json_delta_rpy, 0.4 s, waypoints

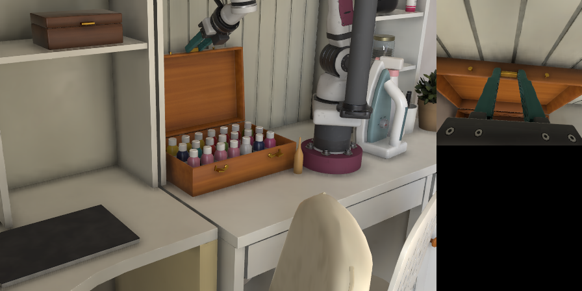R 384 -1 307, 58 -59 -56, -71 -70 0, 30. Camera 111 1428 564, 13 -93 -35, -99 -15 2

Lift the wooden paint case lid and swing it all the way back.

{"arm": {"position": {"x": 2.7, "y": -2.8, "z": -0.5}, "rotation": {"roll": -0.5, "pitch": -0.2, "yaw": -0.2}, "grip": 0.02}}
